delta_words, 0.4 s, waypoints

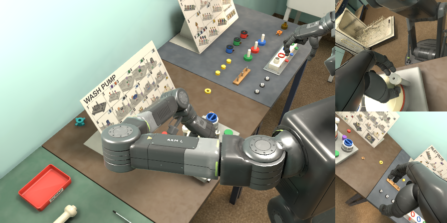R 479 784 1036, 0 100 0, -90 0 43, 62, tips 15 9 124, 24 85 126, 6 85 125, -10 40 66, -22 39 60. L 122 978 753, -1 100 0, -97 -1 24, 34, tips 15 -23 124, 24 -71 125, 6 -71 125, -10 -41 61, -22 -40 56. Base. Camera 1927, 0 72 69, 100 -1 0

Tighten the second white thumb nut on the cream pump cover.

R right 0 ccw 1t500500500i500500500m500500500r500500499l500500500 L near 2 tipaway 1 ccw 47 close 1t500500500i500500500m500500500r500500503l500500502 B500500500
